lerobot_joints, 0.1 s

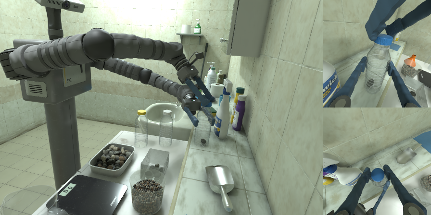R joints 106 11 -104 72 -147 95 59, 757 -78 205, 67 -27 -70, -37 -93 0, 40. L joints 71 20 -79 61 -45 28 -80, 754 -77 108, 43 -88 -22, -90 -44 0, 61. Camera 724 -891 430, -18 93 -32, 98 21 6
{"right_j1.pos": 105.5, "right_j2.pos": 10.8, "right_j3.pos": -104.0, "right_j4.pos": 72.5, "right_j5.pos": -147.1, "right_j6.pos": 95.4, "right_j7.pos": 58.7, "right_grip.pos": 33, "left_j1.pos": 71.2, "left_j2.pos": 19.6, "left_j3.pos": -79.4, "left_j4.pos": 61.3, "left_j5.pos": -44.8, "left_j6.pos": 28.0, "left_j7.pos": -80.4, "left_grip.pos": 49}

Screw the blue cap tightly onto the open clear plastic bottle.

{"right_j1.pos": 107.0, "right_j2.pos": 6.7, "right_j3.pos": -108.0, "right_j4.pos": 67.5, "right_j5.pos": -144.4, "right_j6.pos": 98.0, "right_j7.pos": 62.3, "right_grip.pos": 26, "left_j1.pos": 71.4, "left_j2.pos": 19.5, "left_j3.pos": -79.7, "left_j4.pos": 61.2, "left_j5.pos": -44.8, "left_j6.pos": 28.0, "left_j7.pos": -80.2, "left_grip.pos": 46}
